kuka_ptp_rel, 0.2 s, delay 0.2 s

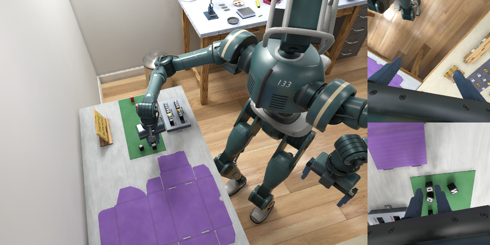R joints 66 45 -65 92 -106 98 -30, 500 -252 56, 0 0 -100, 95 -31 0, 26. L joints 15 109 4 128 117 -94 37, 292 356 240, 0 0 -100, 0 100 0, 110. Torso joints 393. Base. Camera 835 390 1031, -40 -50 -77, -75 66 -4

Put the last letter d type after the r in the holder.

R: PTP_REL {A1 -0.54, A2 -0.05, A3 -0.25, A4 -0.22, A5 -0.39, A6 -0.70, A7 -0.14}
L: PTP_REL {A1 -0.04, A2 0.03, A3 0.05, A4 0.01, A5 0.02, A6 0.01, A7 0.02}
